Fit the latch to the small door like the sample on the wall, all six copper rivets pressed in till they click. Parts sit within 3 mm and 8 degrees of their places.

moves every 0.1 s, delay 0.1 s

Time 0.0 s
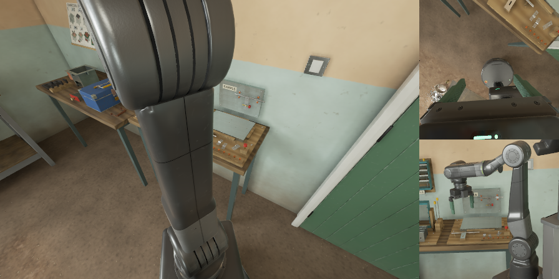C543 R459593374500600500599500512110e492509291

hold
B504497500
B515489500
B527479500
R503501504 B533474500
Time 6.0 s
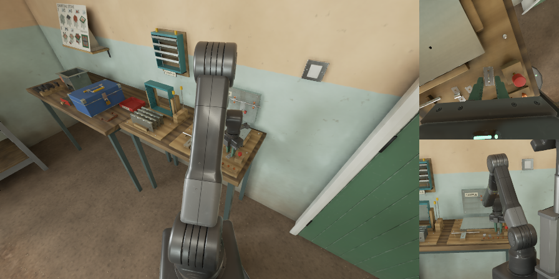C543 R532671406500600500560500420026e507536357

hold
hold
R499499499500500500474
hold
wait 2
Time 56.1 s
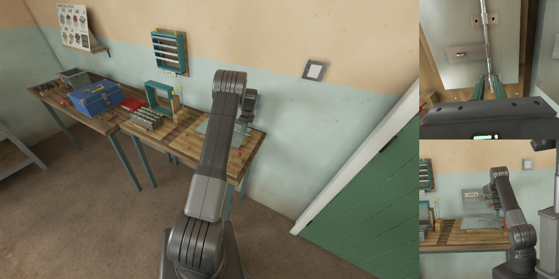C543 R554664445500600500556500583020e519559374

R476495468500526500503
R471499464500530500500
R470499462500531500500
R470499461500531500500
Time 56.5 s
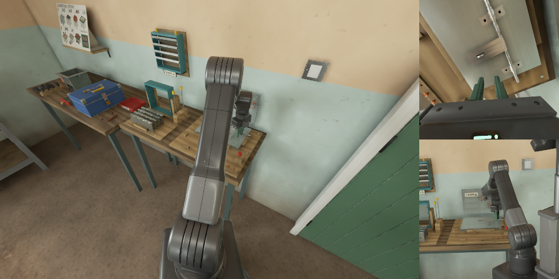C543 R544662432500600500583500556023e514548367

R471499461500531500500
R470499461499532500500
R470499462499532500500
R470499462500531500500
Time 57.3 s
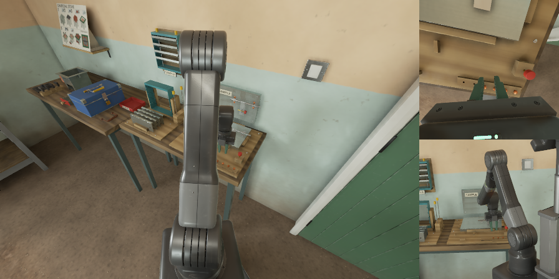C543 R519662400500600501594500467023e500529350

R485503479500517500500
R492502489500509500500
R497501496
hold
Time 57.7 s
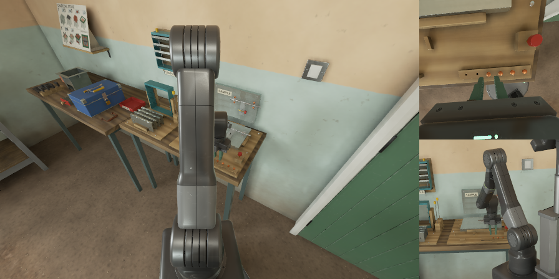C543 R514663393501600501585500448023e496527346

R500500499
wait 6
R501500500
hold
hold
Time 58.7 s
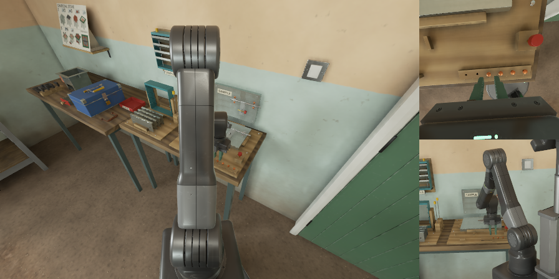C543 R514664393500600500585500448023e496527346

hold
R500502499
R500505499
R500512500
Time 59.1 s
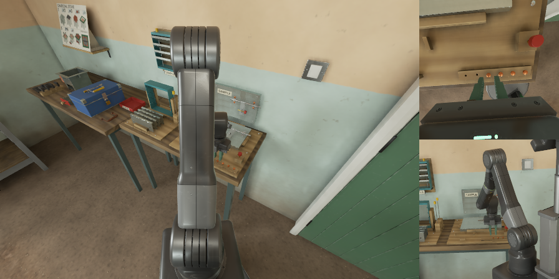C543 R514665393500600500585500448023e496527347

R500516500
R500514499
R500508499
R500503499
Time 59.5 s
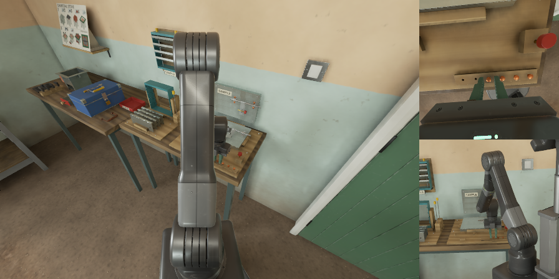C543 R514670393500600500585500448023e496530351

hold
hold
R500499499500501500477
hold
hold
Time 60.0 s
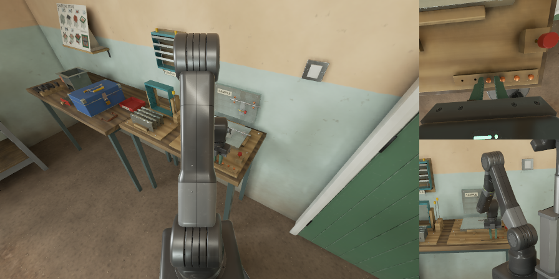C543 R514671394500600500585500447021e497531352

hold
hold
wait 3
R499493499
R499486500
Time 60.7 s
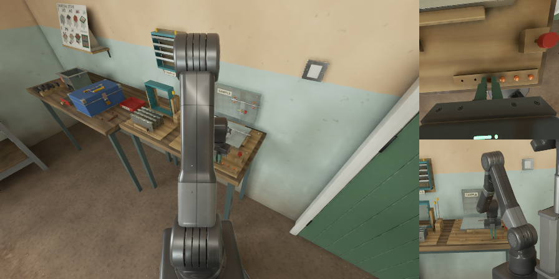C543 R514671394500600500585500447009e497531352

R501477504
R503474512
R505481527
R508492541
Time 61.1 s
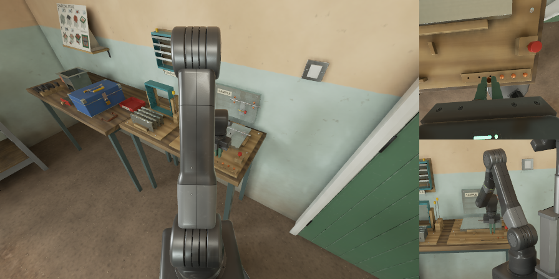C543 R515661398500600500585500447009e497527347

R510499550
R510500553
R510499554
R510499553
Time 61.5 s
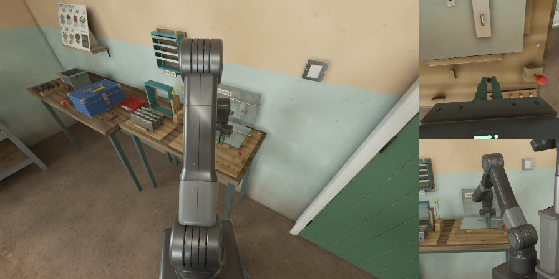C543 R519661422500600500585500447009e499537359

R510499553
R510500553
R510501553
R510502551
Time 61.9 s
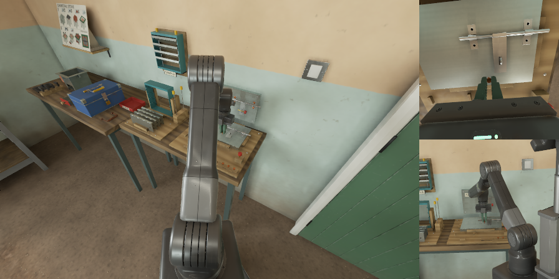C543 R523661442500600500585500447009e501547368

R508503543
R506503531
R503502517
hold
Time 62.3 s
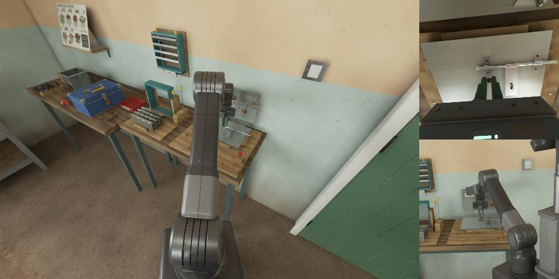C543 R527663459500600500585500447009e503562378

R500499500
hold
hold
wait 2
R500502498
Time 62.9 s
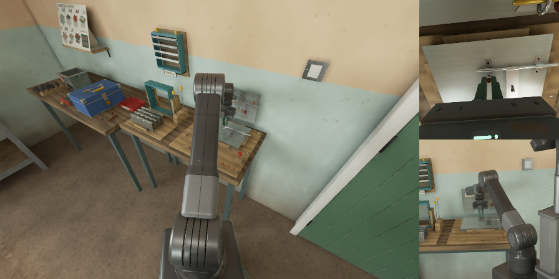C543 R527663460500600500585500447009e503563379

R502505498
R502507499
R500506499
R499505499
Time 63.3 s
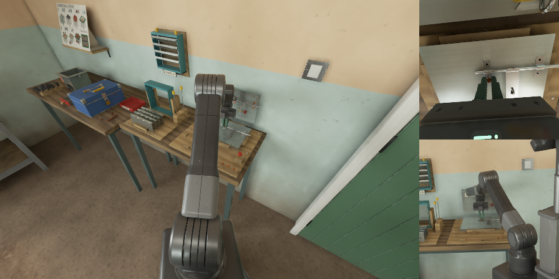C543 R528665460500600500585500447009e504564380

R499505499
hold
hold
hold
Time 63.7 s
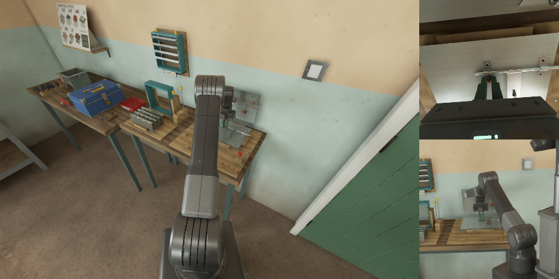C543 R528667459500600500585500447009e504565380

hold
hold
R499502499
R499505499500500500510
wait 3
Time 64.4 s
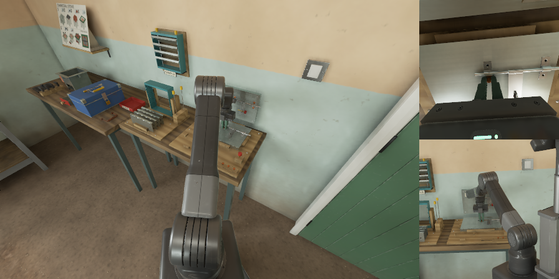C543 R527669459500600500585500447010e504566381

R499498499
R499494499
R498490498500500500481
R499492498
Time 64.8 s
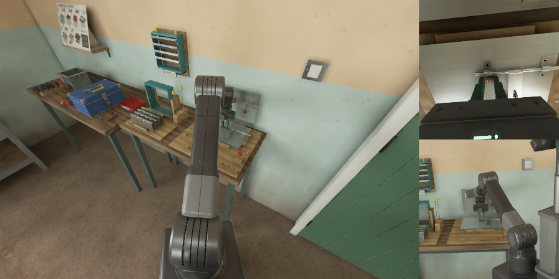C543 R527668459500600500585500447019e504566380

R499496498
hold
R500500499
R500503499
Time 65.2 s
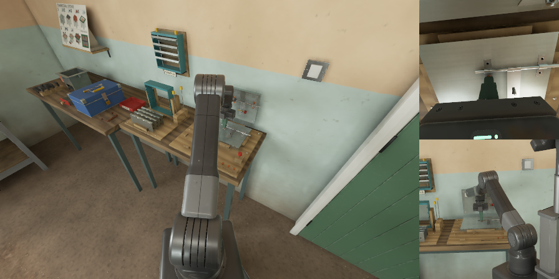C543 R527666459500600500585500447000e504564380

R500507499
R499510499
R499512499
R499516499
